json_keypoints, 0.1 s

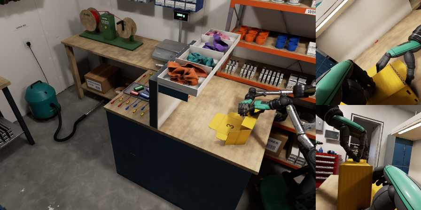R 483 -247 936, 5 79 -61, 66 44 61, 72, tips 13 2 124, 21 90 125, 4 88 125, -12 88 122, -27 90 109. L 478 -181 1015, 19 -10 -98, -85 48 -22, 0, tips 12 -42 119, 24 -50 125, 4 -48 124, -12 -51 122, -28 -87 109. Base. Camera 1021 976 1982, 5 -77 -63, -100 -7 1
{"right": {"points": [477.1, -341.1, 1010.0, 452.3, -266.9, 908.1, 512.7, -226.4, 964.4], "thumb": [12.5, 1.9, 123.9], "index": [20.8, 89.8, 125.2], "middle": [4.1, 87.9, 124.9], "ring": [-12.4, 88.4, 121.7], "little": [-27.1, 89.9, 108.9]}, "left": {"points": [455.0, -168.7, 1132.3, 469.4, -176.4, 1013.0, 486.4, -186.1, 1017.3], "thumb": [12.5, -41.6, 118.7], "index": [23.5, -49.9, 125.4], "middle": [3.6, -48.0, 124.0], "ring": [-12.2, -50.5, 121.5], "little": [-27.8, -87.1, 109.1]}, "base": [0.0, 0.0, 0.000]}

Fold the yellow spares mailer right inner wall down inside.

{"right": {"points": [477.3, -339.6, 1009.6, 457.5, -261.7, 912.5, 507.8, -227.8, 960.0], "thumb": [15.5, 8.9, 124.9], "index": [20.8, 86.8, 125.2], "middle": [4.1, 86.9, 124.9], "ring": [-12.4, 83.4, 121.7], "little": [-27.1, 85.9, 108.9]}, "left": {"points": [455.9, -167.8, 1123.1, 469.1, -174.6, 1003.6, 486.1, -184.3, 1007.7], "thumb": [10.9, -40.0, 119.2], "index": [21.5, -48.9, 125.4], "middle": [3.6, -49.2, 125.3], "ring": [-12.3, -51.0, 121.6]}, "base": [0.0, 0.1, 0.001]}
